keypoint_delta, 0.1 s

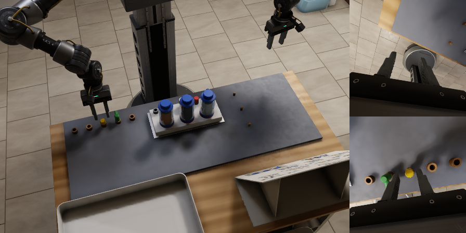R -322 1124 837, 8 95 -30, -96 -1 -27, 37. L 388 991 1094, 0 100 0, -89 0 -46, 50. Base. Camera 1200, -2 81 59, 100 3 0

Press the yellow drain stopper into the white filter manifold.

R500505499 L500500500 B500500500
